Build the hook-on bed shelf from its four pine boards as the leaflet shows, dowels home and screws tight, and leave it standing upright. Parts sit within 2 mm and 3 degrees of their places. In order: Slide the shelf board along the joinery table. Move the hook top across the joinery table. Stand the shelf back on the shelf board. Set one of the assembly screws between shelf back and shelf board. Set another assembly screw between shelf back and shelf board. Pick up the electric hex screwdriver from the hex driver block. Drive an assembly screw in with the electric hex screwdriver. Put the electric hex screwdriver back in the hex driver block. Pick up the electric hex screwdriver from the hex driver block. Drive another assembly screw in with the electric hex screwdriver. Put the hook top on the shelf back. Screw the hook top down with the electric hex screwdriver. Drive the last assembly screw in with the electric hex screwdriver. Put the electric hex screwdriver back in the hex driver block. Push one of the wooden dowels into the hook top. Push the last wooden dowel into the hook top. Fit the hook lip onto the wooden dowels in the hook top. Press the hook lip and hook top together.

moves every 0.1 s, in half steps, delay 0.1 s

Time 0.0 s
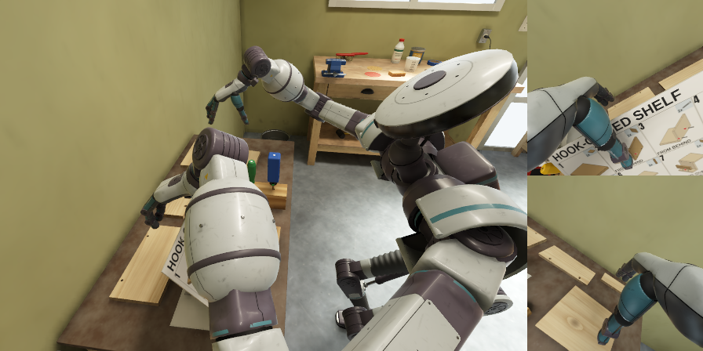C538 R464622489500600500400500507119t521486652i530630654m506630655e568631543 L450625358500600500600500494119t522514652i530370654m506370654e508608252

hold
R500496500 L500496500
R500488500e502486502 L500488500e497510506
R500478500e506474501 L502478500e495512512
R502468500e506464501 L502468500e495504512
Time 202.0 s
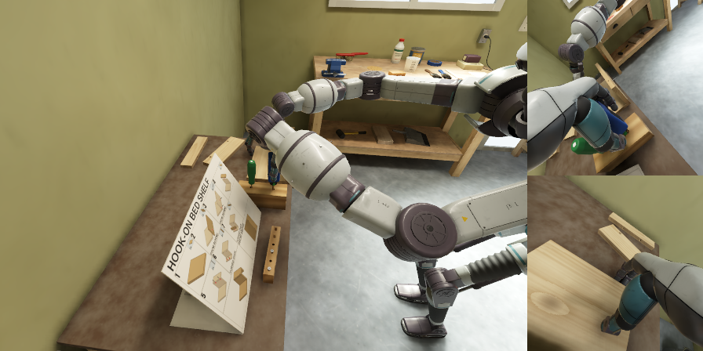C538 R500676515514599497402514512090t521502653i530613655m505613654e626607552 L512641431497600498472497404059t521482653i530403654m505403654e583614340

L494504503500482498500
L494504503502482500500
L492502503502482500500
L494502503502482498500
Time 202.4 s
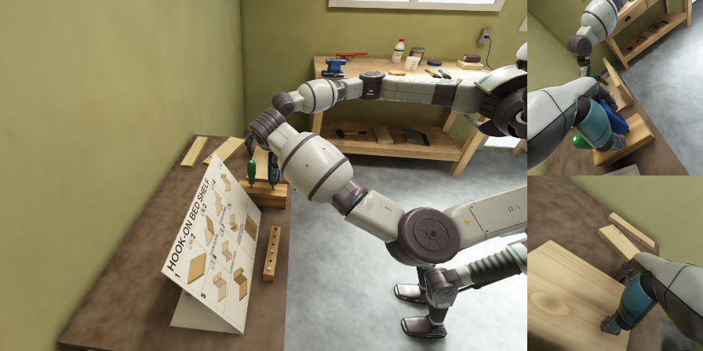C538 R500676515514599497402514512090t521502653i530613655m505613654e626607552 L511641432498600498487498401059t521482653i530403654m505403654e584616337

L494502505502482498500e505500486
L494502503502482498500
L494500503502484500500
Rt501508501 L496504502502486500500
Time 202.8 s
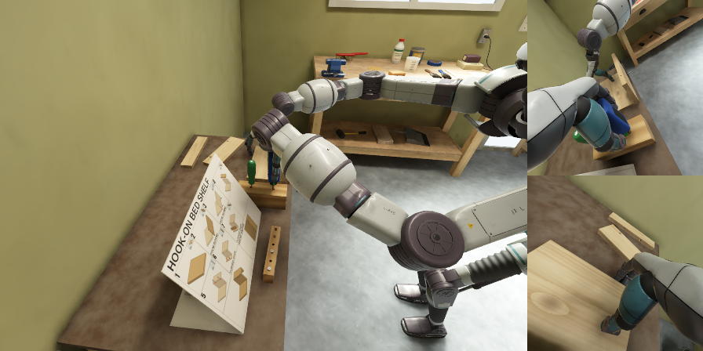C538 R500676515514599497402514512090t521502653i530613655m505613654e626607552 L510641432499600499500499400059t521482653i530403654m505403654e585616335

L496504500502490500500
L496502500500494500500
hold
hold
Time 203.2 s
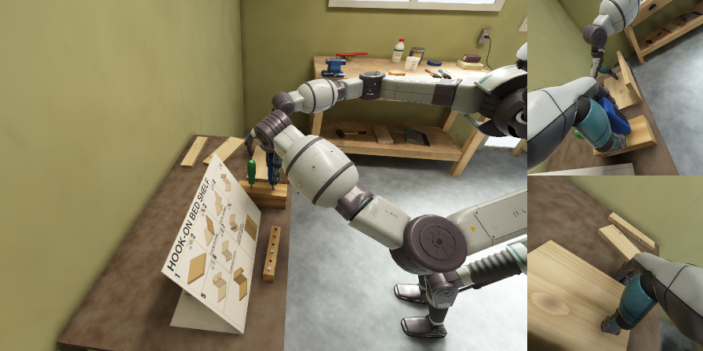C538 R500676515514599497402514512090t521503653i530613655m505613654e626607552 L510641432499600499506499400059t521482653i530403654m505403654e585616333

hold
hold
Rt501508500 L498504502
L496506502
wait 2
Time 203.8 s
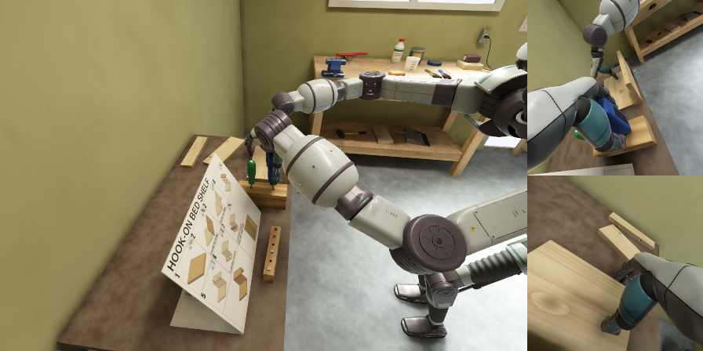C538 R500676515514599497402514512090t521503653i530613655m505613654e626607552 L510641433499600499505499400059t521482653i530403654m505403654e585616334

hold
L498500502t500497500i500503500m500503500
L498498502t500495500i500505500m500505500
L498498502
L498498502t500495500i500505500m500505500
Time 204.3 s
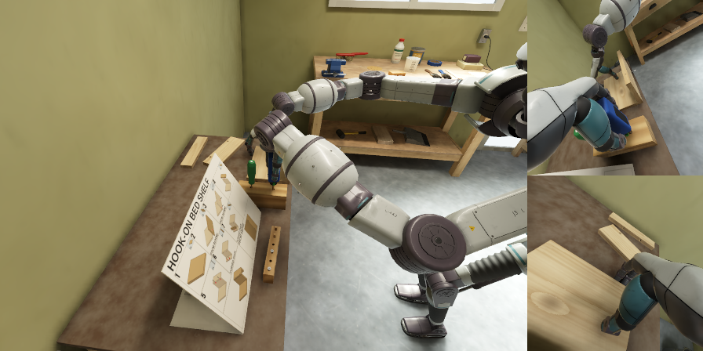C538 R500676515514599497402514512090t521502653i530613655m505613654e626607552 L509641433499600499505499400054t521480653i530405655m505405654e585616334

Rt501509501 Lt500496500i500505500m500505500
Lt500496500i500505500m500505500
Lt500496500i500505500m500505500
Lt500496500i500505500m500505500
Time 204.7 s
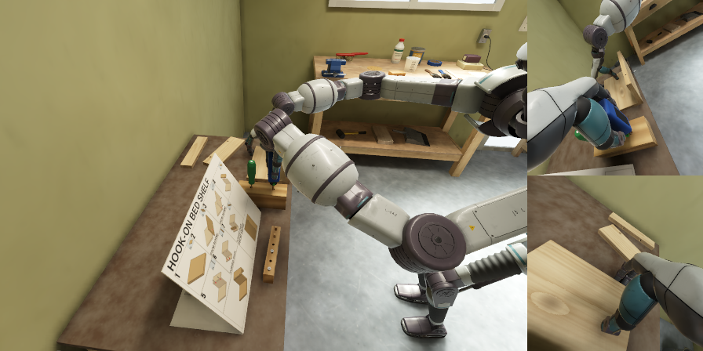C538 R500676515514599497402514512090t521503653i530613655m505613654e626607552 L509641433499600499505499400042t521474653i530412655m505412654e585616334

Lt500500499i500505500m501500500
Lt501491498i500505499m500502499
Lt502473493i499515496m500507497
Lt504457485i499525491m500514495
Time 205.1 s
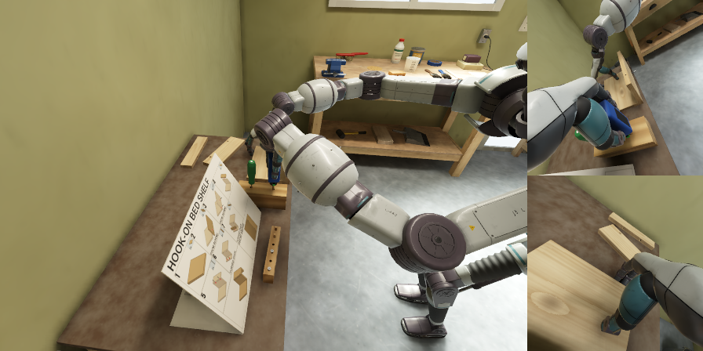C538 R500676515514599497402514512090t521503653i530613655m505613654e626607552 L509641433499600499505499400038t521473653i530415655m506414654e585616334

Lt505454483i499528490m501515495
Li500530489m501516494
hold
hold
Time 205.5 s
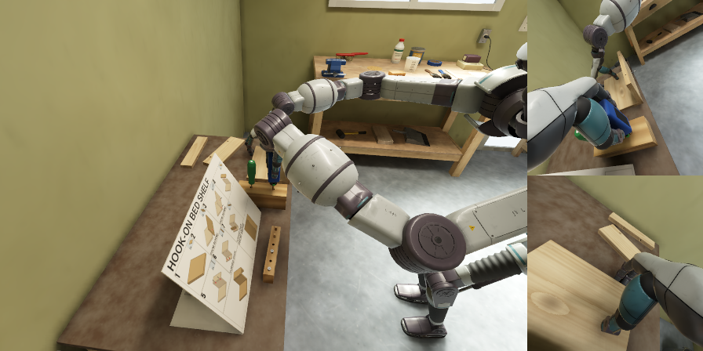C538 R500676515514599497402514512090t521503653i530613655m505613654e626607552 L509641433499600499505499400035t521470653i530415654m506414654e585616334

Ri500499500 L498502502t505455482
hold
hold
L498496500
L498488500
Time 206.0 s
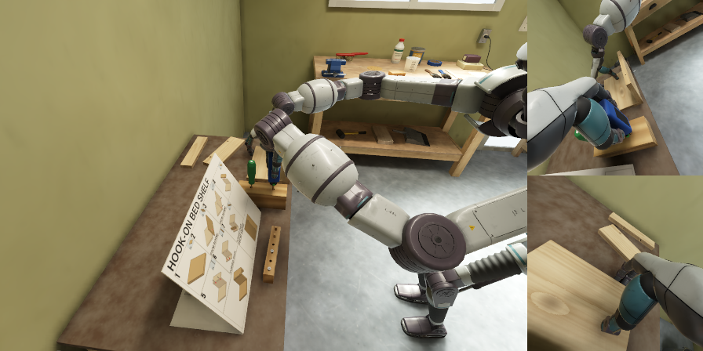C538 R500676515514599497402514512090t521503653i530613655m505613654e626607552 L509641433499600499505499400035t521470653i531415654m506414654e585616334

L498472500
L498458502
L498446502
L498440500
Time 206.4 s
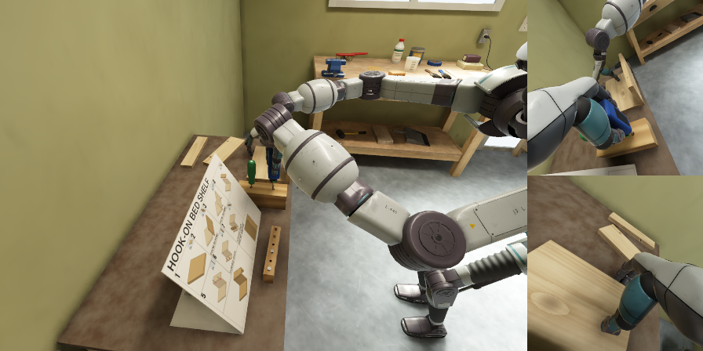C538 R500676515514599497402514512090t521502653i530613655m505613654e626607552 L509634433499600499505499400035t521470653i531415654m506414654e584612335

L500438500e494464501
L504434502e496462498
L518426502500500500500e497464494
L529414505500500504500e497464492
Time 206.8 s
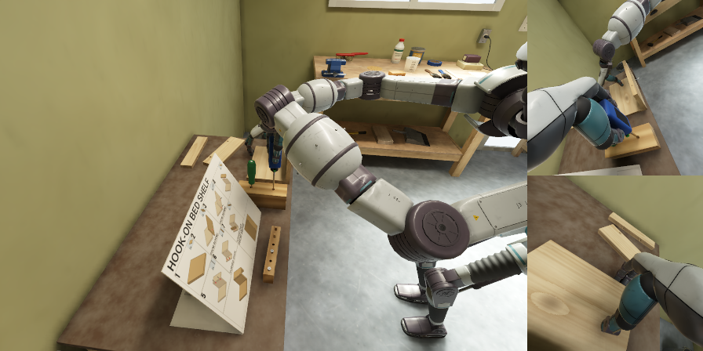C538 R500676515514599497402514512090t521502653i530613655m505613654e626607552 L510621433499600500505500400035t521470653i531415654m506414654e583605335

Rt501510501 L533404511501500508500e497458492
L530396517501500510500e496452500
L528394522501502512500e495448507
Ri501500500 L530400525501502514500e496448504
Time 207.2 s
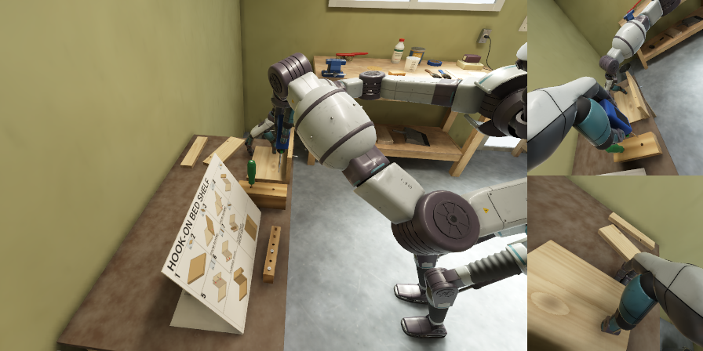C538 R500676515514599497402514512090t521503653i530613655m505613654e626607552 L517600436493600500505500400035t521470653i531415654m506414654e582595335

L543408534502502520500
Ri500500501 L554422543500504528500
Ri499500500 L567452552501504532500
L573486558503504534500
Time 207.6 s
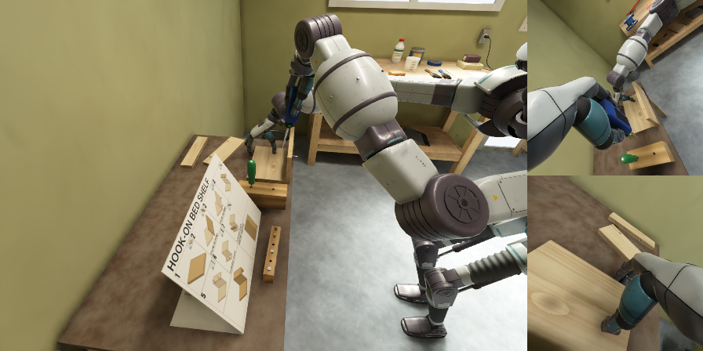C538 R500676515514599497402514512090t521503653i531613655m505613654e626607552 L525583442479598501503502400035t521470653i531415654m506414654e582589335

L575516558503504536500
L575534558503504538500
Rt502509500 L576548560503504538500
L576552560503506536500e502526498
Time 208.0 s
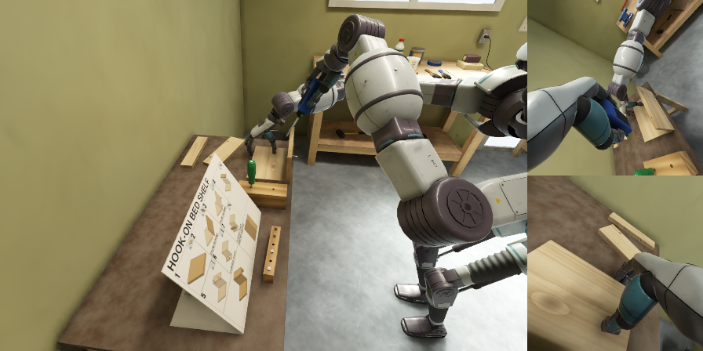C538 R500676515514599497402514512090t521503653i530614655m505613654e626607552 L540584454453588503501503400035t521470653i531415654m506414654e583591332

L576554560501506536500
L575554558501506536500
L576556560501504536500
L574556560503504536500t506455483
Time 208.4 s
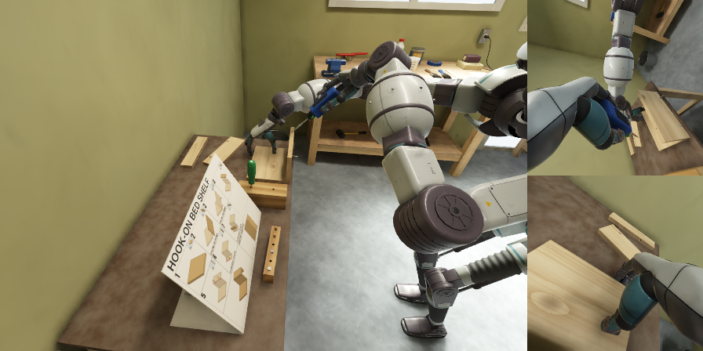C538 R500676515514599497402514512090t522503653i530614655m505613654e626607552 L557596468429570506496504400035t521470653i531415654m506414654e582599337

L574556560503504538500
Rt501508501 L573558558501506538500
L573558558501506538500
L571564558501504536500e498550570
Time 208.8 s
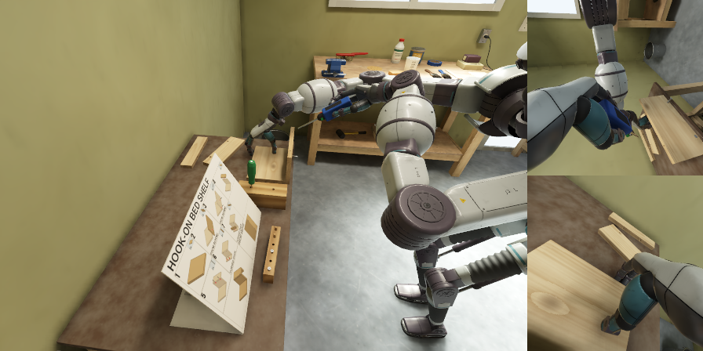C538 R500676515514599497402514512090t522503653i530614655m505613654e626607552 L572607481412547509492504400035t522470653i531415654m506414654e581610349

L567574554501504534500e504554572
L563582551501504532500e510562563
L554590543502504528500e517568555
L546596538502502526500e518568545
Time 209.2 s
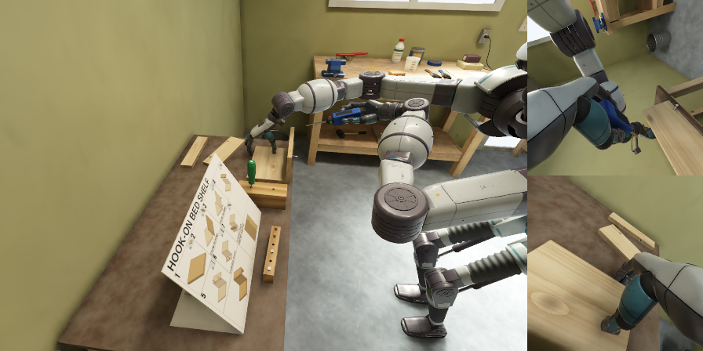C538 R500676515514599497402514512090t522503653i530613655m505613654e626607552 L586622492404525512488503401035t522470653i531415654m506414654e583623362

L535602531500502520500e521568532
L530604525499502516500e524566524
Rt501507500 L524608520499502514500e525564514
L520610516501502512500e527562510
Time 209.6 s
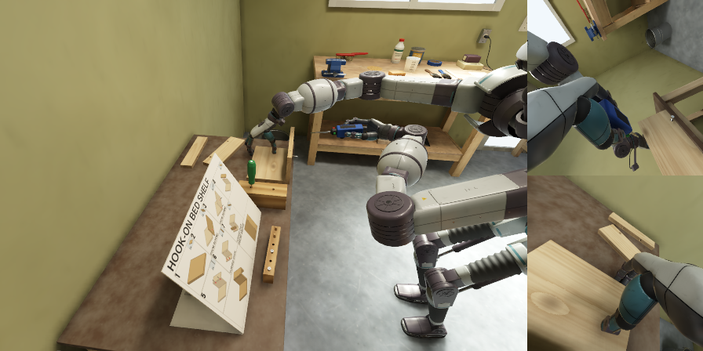C538 R500676515514599497402514512090t522503653i530613655m505613654e626607552 L593643499401510513487502401035t522470653i531415654m506414654e588637368

L518612517501502510500e529560509
L516610517501502508500e529556509
L509602515499502508500e527548510
L497590514499502508500e523538506
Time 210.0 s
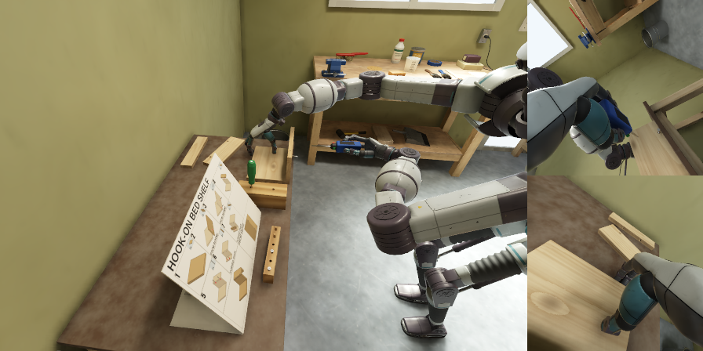C538 R500676515514599497402514512090t521503653i530613655m505613654e626607552 L597663502401503514486502401035t522470653i531415654m506414654e592647370

L477568512e512522501
Rt501507501 L463548509e504506496
L456528506e497496492
L460518506e495492492
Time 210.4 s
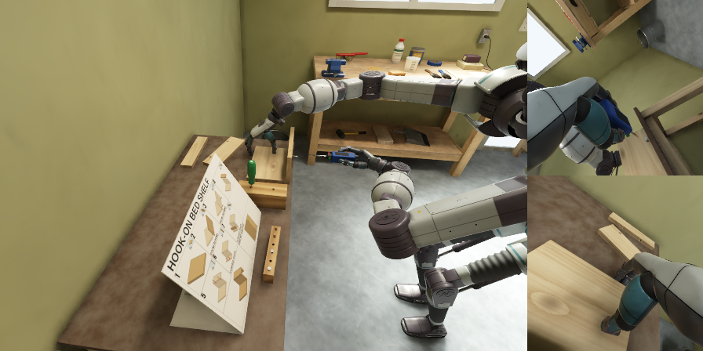C538 R500676515514599497402514512090t522503653i530613655m505613654e626607552 L592679505401499514486501401035t522470653i531415654m506414654e596652370

L470512505e496494496
L482506502e496494498
L492502501
Rt500507501
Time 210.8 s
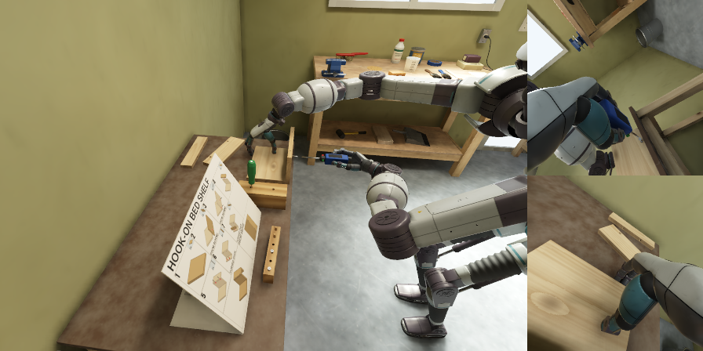C538 R500676515514599497402514512090t521503653i530613655m505613654e626607552 L587681505401500514486501401035t522470653i531415654m506414654e595651370

hold
hold
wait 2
L496500500500500502500
L494500501
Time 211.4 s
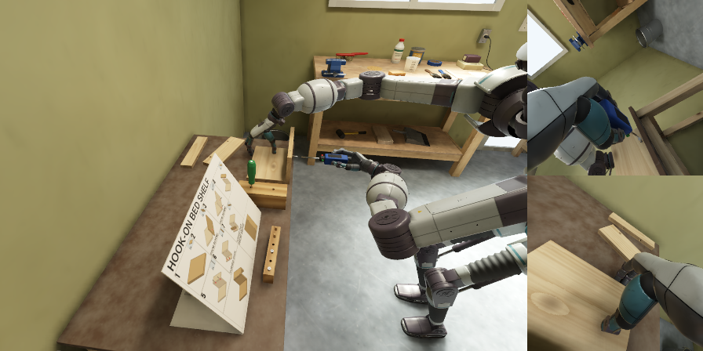C538 R500676515514599497402514512090t521503654i530613655m505613654e626607552 L587681505401500515485501401035t522470653i531415654m506414654e595651370

L488500501
L484500501500498500500
Rt501506500 L484500501
L486500501
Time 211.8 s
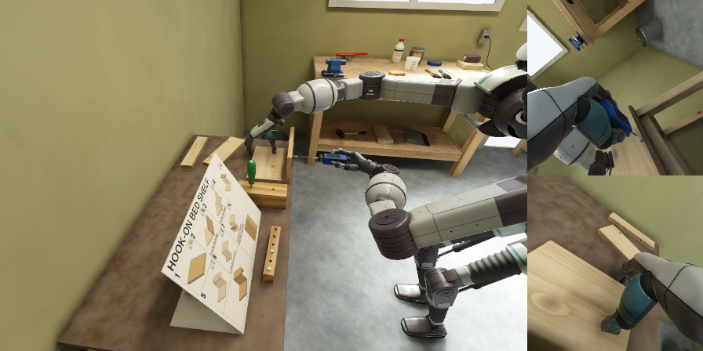C538 R500676515514599497402514512090t521503654i530613655m505613654e626607552 L585681505401499514486501401035t522470653i531415654m506414654e595651369

L488498501
L492498501
L494500503
L492500503
